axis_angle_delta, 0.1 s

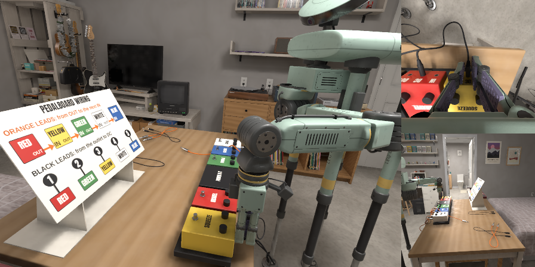R 519 441 825, -1 0 -100, 25 97 -1, 14. Base. Camera 673 851 1216, -9 -94 -33, -100 7 5

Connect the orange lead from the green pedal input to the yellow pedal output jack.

position: -0.1 0.1 1.2
base: 0.0 0.0 0.0
